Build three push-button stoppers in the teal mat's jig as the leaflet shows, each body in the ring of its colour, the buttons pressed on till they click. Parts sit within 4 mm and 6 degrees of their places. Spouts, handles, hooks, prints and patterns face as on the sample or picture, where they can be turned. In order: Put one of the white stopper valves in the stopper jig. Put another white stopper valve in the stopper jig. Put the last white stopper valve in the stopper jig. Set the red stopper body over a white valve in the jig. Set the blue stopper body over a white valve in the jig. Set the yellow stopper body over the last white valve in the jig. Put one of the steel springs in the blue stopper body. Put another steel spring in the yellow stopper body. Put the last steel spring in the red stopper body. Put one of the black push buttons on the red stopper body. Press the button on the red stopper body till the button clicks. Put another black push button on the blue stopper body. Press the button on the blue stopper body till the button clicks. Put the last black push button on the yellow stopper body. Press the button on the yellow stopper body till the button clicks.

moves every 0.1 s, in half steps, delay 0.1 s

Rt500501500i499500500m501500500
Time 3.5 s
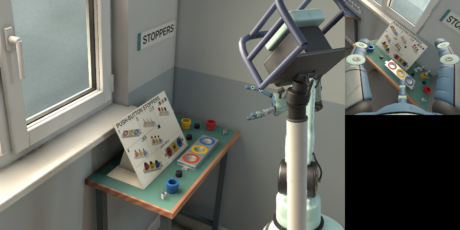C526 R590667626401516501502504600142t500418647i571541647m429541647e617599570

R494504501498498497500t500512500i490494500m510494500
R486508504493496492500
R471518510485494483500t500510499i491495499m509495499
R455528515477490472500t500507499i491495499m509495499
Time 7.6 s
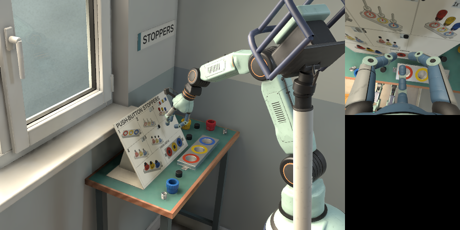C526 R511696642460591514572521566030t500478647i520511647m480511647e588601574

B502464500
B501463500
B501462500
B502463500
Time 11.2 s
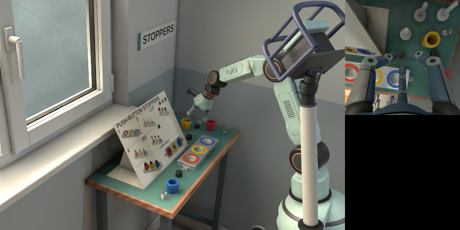C526 R536716690460591514572521566030t500478647i520511647m480511647e612621622

R455514526
R445518532
R451520527
R464520519
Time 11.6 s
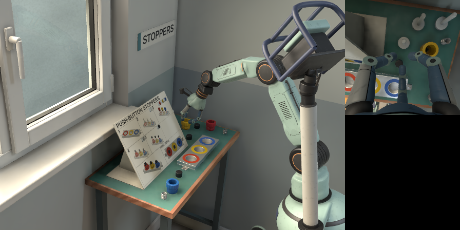C526 R527719696461591514572521566030t500478647i520511647m480511647e605626628

R483514510501502502500
R493510504
hold
hold
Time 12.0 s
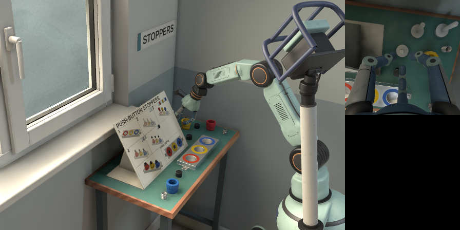C526 R522722698460591514572521566030t500478647i520511647m480511647e602630632

R500500500
hold
R498502501
R492512502
R486522504502500499500
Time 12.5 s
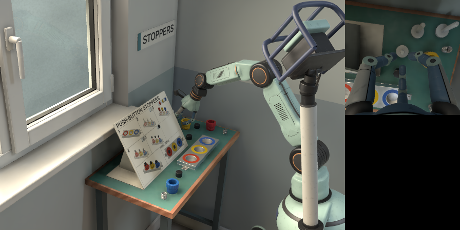C526 R521723698460591514572521566030t500478647i520511647m480511647e602630632

R482530506
R482534506t500505500i496498500m504498500
R489524504
R494514501t500505500i495497500m505497500
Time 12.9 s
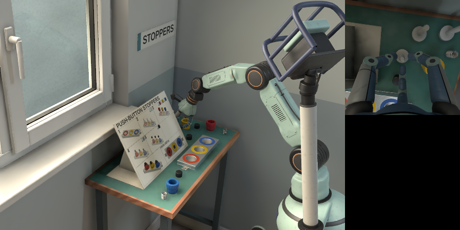C526 R518729700461591515572520566026t500480647i518511647m482511647e598634634

R498504501t500505500i495497500m505497500
Rt500505500i495497500m505497500
Rt500505500i495497500m505497500
Rt500505500i495497500m505497500
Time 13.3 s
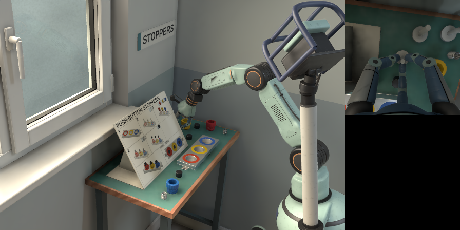C526 R518730700461591515572520566013t500486647i513507647m487507647e597635635

Rt500501499i498499499m502499499
Rt500504497i494496496m505497496
R500498500t500507496i490494494m509495494
R502486499500498500500t500509496i488493493m511494494
